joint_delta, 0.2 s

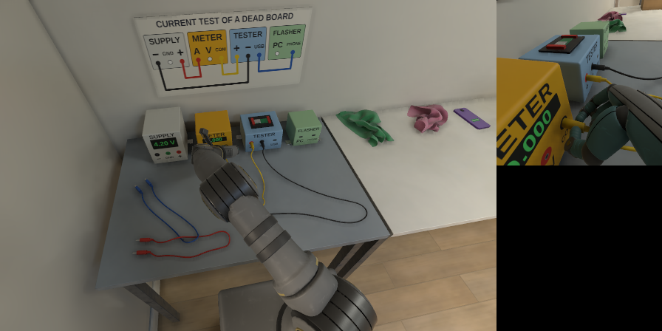R joints -35 65 -22 67 134 -38 -7, 676 106 44, 73 12 -67, 0 -99 -17, 1, tips 14 28 90, 15 47 92, 6 37 53. Torso joints 537. Base. Camera 14 145 706, 65 -12 -75, -18 -98 0

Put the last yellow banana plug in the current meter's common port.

R514512508469504493483499t504522486i505479483m500500500 B500500500
